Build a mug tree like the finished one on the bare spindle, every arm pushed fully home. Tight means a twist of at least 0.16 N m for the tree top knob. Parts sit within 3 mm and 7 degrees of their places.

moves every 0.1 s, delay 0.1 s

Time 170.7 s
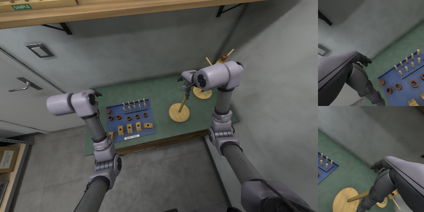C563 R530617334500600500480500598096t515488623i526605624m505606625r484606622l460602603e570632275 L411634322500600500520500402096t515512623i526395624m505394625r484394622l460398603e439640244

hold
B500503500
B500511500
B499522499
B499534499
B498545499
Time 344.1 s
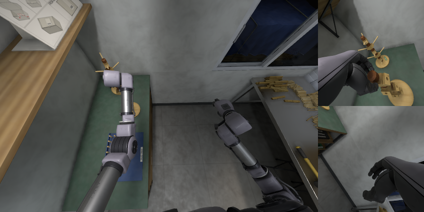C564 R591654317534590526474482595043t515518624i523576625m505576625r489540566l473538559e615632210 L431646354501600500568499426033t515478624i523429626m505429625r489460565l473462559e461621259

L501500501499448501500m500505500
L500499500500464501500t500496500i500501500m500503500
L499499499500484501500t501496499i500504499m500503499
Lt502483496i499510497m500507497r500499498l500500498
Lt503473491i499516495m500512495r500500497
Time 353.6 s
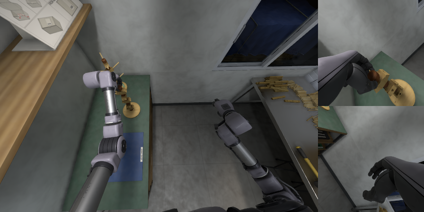C564 R591654317534590526474482595043t515518624i523576625m505576625r489540566l473538559e616632210 L431646355499600500474499404024t515472624i522432626m505435625r488457555l472460551e449622259

L501503499500549499500
L501503499500544499500
L501503499499538499500t503475492i499514496m500510496
L501501499499525499500t501490498i500506499m500504499
L502498498499509499500t500501500i500499500m500499500
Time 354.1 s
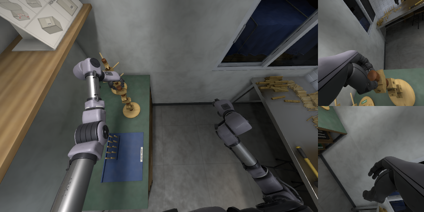C564 R591654317534590526474482595043t515518624i523576625m505576625r489540566l473538559e616632210 L431646355499600501417500445024t515473624i522432626m505435625r488457555l472460551e435604269

L502498498500488500500
L501499499500471500500i500499500m500499500
L500500499500461500500t500500499i500499500m500499500
L501500500500453500500t501501500i500497500m500498500
L500500500500447500500t501503500i500496500m500497500
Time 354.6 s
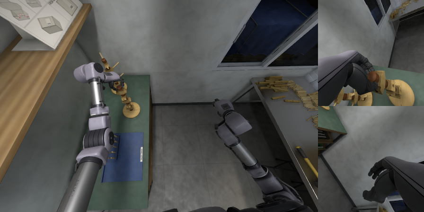C564 R591654317534590526474483595043t515518624i523576625m505576625r489540566l473538559e616632210 L431646355500600500439500421029t514475624i523430626m505432625r488457555l472460551e438613265

L501501500500444500500t501503500i500498500m500497499
L500500500500442500500
L501500501500441500500t500501500i500501500m500499500r500502504l500501503
L501500501500442501500r500503506l500501504
L501500501499443501500t500499501i500501500r500502508l500501506
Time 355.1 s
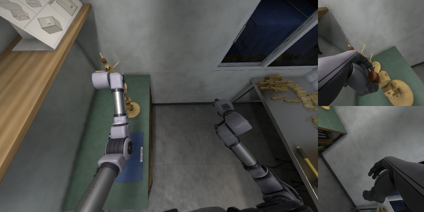C564 R591654317534590526474483595043t515518624i523576625m505576625r489540566l473538559e615632210 L431646355502600500534499406035t515478624i523428626m505429625r488458557l472461552e455623258

L501500501499444501500t500498500i500503499m500501500r500501508l500501507
L500499501499444501500t500495500i499506499m500504500r500500505l500501505
L501500501499447501500t500494500m500505500
L500499500499464502500i500499500
L500499499500485501500t500499500i500499500m500501500
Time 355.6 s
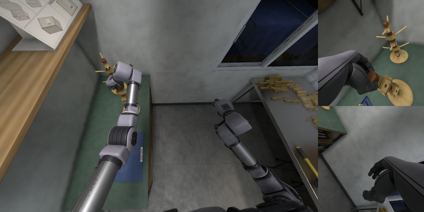C564 R591654317534590526474482595043t515518624i523576625m505576625r489540566l473538559e615632210 L431646355501600500596499473028t515475625i522432625m505432625r489460566l473462559e462610266

L500500499500497500500t501489497i500505499m500504498r500500499l500500499
Lt502479493i499513497m500509496r500500497l500500497
Lt502479493
L500500500500501500500t502479494i499513497m500510497r500500497
L500502500500507500500r500500497l500500498
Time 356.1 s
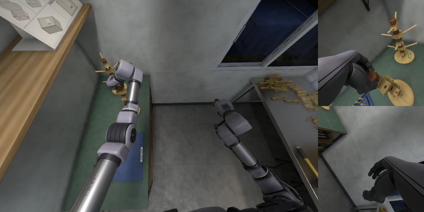C564 R591654317534590526474482595043t515518624i523576625m505576625r489540566l473538559e616632210 L431646355500600500598500479025t515472624i522431625m505433625r489460563l473462557e462605268

L500504500500516500500l500500498
L501505499500531500500t502478493i499513497r500500497l500500498
L501505499500545500500t503474491i499514496m500511496r500499497l500500498
L500505498500553500500t504471489i499516495m500512495l500499498
L500504499500556500500t504470489m500513495r500499498l500499498
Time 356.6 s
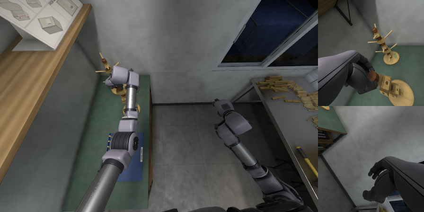C564 R591654317534590526474482595043t515518624i523576625m505576625r489540566l473538559e616632210 L431646355500600500577500436024t515473624i522432625m505434625r488459559l473462554e463616262

L500504499500555500500r500499498l500499498
L500504499500555500500l500499498
L500504499500555500500
L500504499500555500500r500499499l500499499
L500504499500556500500
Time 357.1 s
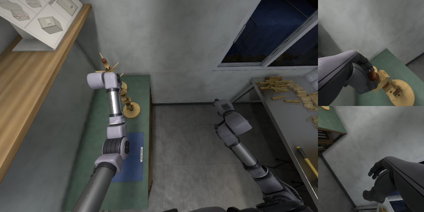C564 R591654317534590526474482595043t515518624i523576625m505576625r489540566l473538559e616632210 L431646355499600500492500400024t515472624i522433625m505434625r488458557l472460551e452623258

L500504499500555499500
L500504500500549499500
L500504500499543499500
L500504499499537499500t502477493i499512497m500509497
L501501499500523499500t500492498i500504499m500503499
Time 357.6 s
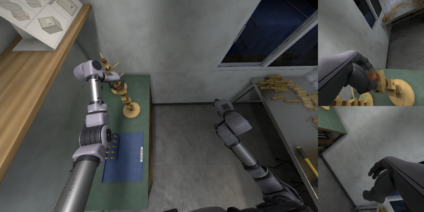C564 R591654317534590526474482595043t515518624i523576625m505576625r489540566l473538559e616632210 L431646355499600500419499441024t516473624i522433625m505435624r488457556l472460551e436609267

L501500499500507499500t499500500i500499500m500499500
L501500499500487500500t499501500
L500500499500471500500i500499500m500499500
L501500499500460500500t500500499m500499500
L501500500500452500500t501502500i500497500m500498500
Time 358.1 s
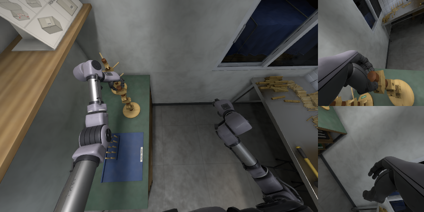C564 R591654317534590526474483595043t515518624i523576625m505576625r489540566l473538559e616632210 L431646355500600500428500431029t515475625i522431625m505432625r488457556l472460551e436609267

L500500500500446500500
L501500500501443500500i500499500
L500500500500443501500t500501500i500501500r500500501
L500500501500443501500
L501500501500442501500r500501504l500501503
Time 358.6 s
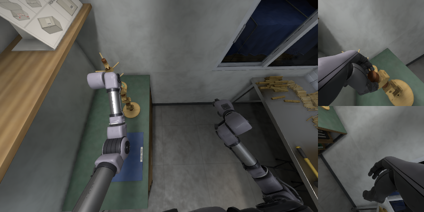C564 R591654317534590526474483595043t515518624i523576625m505576625r489540566l473538559e616632210 L431646354501600499505499400032t516477625i523429625m505430625r488457556l472460551e452623258

L501500501500443501500r500501505l500501504
L501499501500442501500t500498500i500502500m500502500r500502509l501502508
L501499501499444501500t500495500i500505500m500504500
L501499501499448501500m500504500
L500499500499466501500t499495500i500501500m500499500
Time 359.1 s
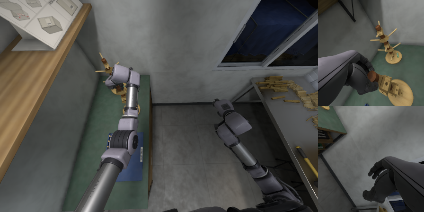C564 R591654317534590526474482595043t515518624i523576625m505576625r489540566l473538559e616632210 L431646355501600500591499460028t515475624i522431626m505432625r489460566l473462559e463614263

L500499499500486501500t501494499i500503499m500503499
Lt502482495i499509498m500509497r500500497l500500498
Lt502478493i499512497m500512496
L499501500500502500500m500510496l500500497
L500503500500508500500t502478493i499513496m500511496r500500497
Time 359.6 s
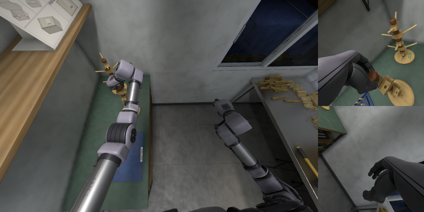C564 R591654317534590526474482595043t515518624i523576625m505576625r489540566l473538559e616632210 L431646355500600500598500479025t515473624i522432626m505433625r489460564l473462557e462605268

L500504500500517500500l500500498
L501505499500533500500t502475492i499514496m500512496r500500497l500500498
L500505499500546500500t503472490i499515496m500513495r500500497l500500498
L500504498500553500500t504469488i499516495m500515494l500499498
L500504498500555500500r500499497l500499498
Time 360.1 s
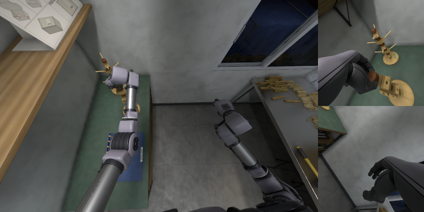C564 R591654317534590526474482595043t515518624i523576625m505576625r489540566l473538559e616632210 L431646355500600500575500434024t514473624i522433625m505434625r489460559l473462554e463616262

L500504499500556500500l500499498
L500504499500556500500i499517495r500499498l500499498
L500504499500556500500
L500504499500556500500r500499499l500499499
L500504499500556500500
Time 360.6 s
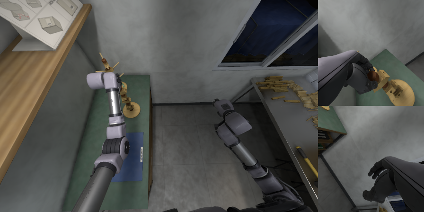C564 R591654317534590526474482595043t515518624i523576625m505576625r489540566l473538559e616632210 L431646355499600500489500401024t515472624i522433625m505434625r488458557l472461552e452623258

L500504499500554499500
L500504499499550499500
L500504499499543499500
L500503499500535499500t503479494i499511497m500510497
L500501499500521499500t500495499i500503500m500502500
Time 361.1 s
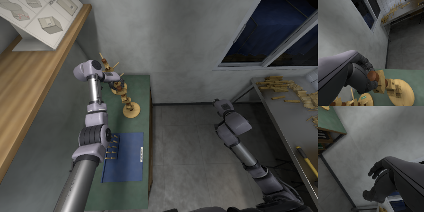C564 R591654317534590526474482595043t515518624i523576625m505576625r489540566l473538559e616632210 L431646355499600500418499443024t515473624i522433625m505434625r488458556l472460551e436608267

L501500499500503500500t499500500i500499500m500499500
L501500499500483500500t499501500
L501500499500468500500i500499500m500499500
L501500499500458500500t501500500i500499500m500499500
L500500500500450500500t501503500i500497500m500497500
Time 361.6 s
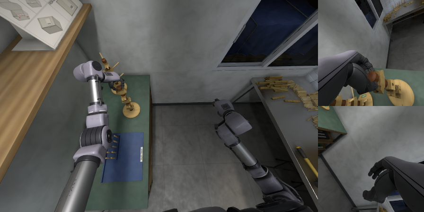C564 R591654317534590526474483595043t515518624i523576625m505576625r489540566l473538559e616632210 L431646355499600500430500429029t514475625i522431626m505431625r488458556l472460551e436610266

L500501500500446500500t501503499m500497499
L501501500500442500500
L501500501500443500500t500501500m500501500r500500501l500500501
L500499501500442501500i500501500r500501505l500501504
L500499501500443501500m500501501
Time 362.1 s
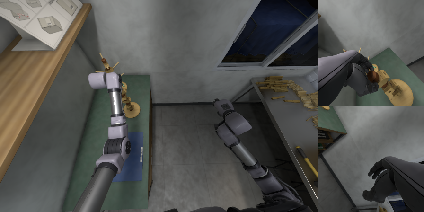C564 R591654317534590526474483595043t515518624i523576625m505576625r489540566l473538559e616632210 L431646354501600499520499402034t515478624i523428626m505429625r488458557l472460552e453623258

L501500501500443501500r500501505l500501505
L501500501500443501500t500497500i500503500m500502500r500501506l500501505
L501500501499445501500t500495500i499506500m500505500r500501505l500501504
L501499501499452501500t500495500m500505500
L500499500499471501500t500495500i500501500m500505500
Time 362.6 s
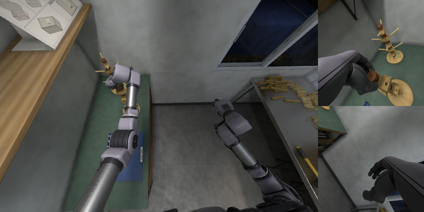C564 R591654317534590526474482595043t515518624i523576625m505576625r489540566l473538559e615632210 L431646355501600500593499463028t515475624i522431626m505432625r489460565l473462559e463614264

L499499499500489501500t501493498i500505498m500503498
Lt502481495i499511497m500508497r500500497l500500498
L500500500t502477493i499513497m500510496
Ll500500497
L501501500500504500500i499513496r500500497
